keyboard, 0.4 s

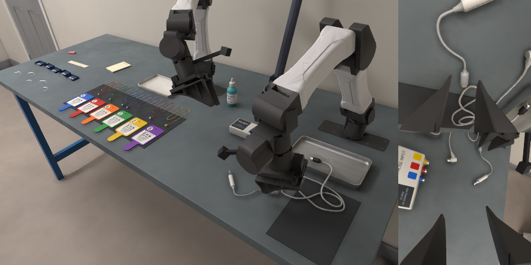R 12 425 722, 30 79 -53, -28 -46 -84, 60. L 132 551 513, 21 98 5, 45 -14 88, 38. Camera 1387, -4 59 80, 100 7 0

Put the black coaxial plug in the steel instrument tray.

L> d9 r47 w2 k3 e4 j8 z4
